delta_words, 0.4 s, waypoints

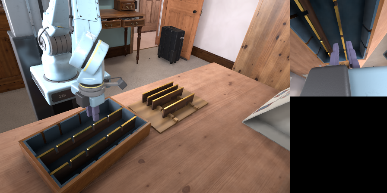R -117 365 415, 0 100 0, -76 0 65, 18. Camera 460, 5 56 83, 100 -9 0

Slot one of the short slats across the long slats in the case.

R right 112 up 9 away 109 cw 4
